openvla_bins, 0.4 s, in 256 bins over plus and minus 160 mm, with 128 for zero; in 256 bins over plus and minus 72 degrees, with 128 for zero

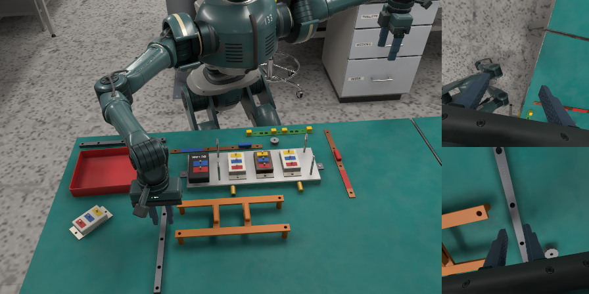R -140 174 924, 5 75 66, -100 6 1, 26. L 503 -297 1156, 2 75 66, 1 66 -75, 80. Base. Camera 780, -4 -74 -67

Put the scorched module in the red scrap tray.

172 78 129 128 128 128 133 128 128 128 128 128 128 186 128 128 128
